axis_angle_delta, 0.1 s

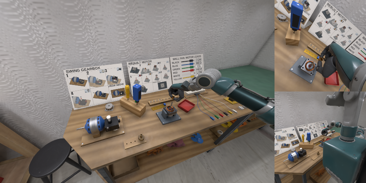R 530 -302 991, 2 11 -99, 96 26 4, 2, tips 18 34 106, 18 58 108, 6 44 67, -10 41 59, -22 41 54. Base. Head -9 36. Camera 139 -19 1363, 80 -12 -59, -16 -99 0

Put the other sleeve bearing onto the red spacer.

position: -1.1 0.5 0.0; rotation: 0.44 0.85 0.28 0.3; gripper: 0.0; thumb: 0.0 0.1 -0.1; index: 0.1 -0.3 -0.2; middle: 0.0 0.0 0.0; ring: 0.0 0.0 0.1; little: 0.0 0.0 0.0
base: 0.0 0.0 0.0
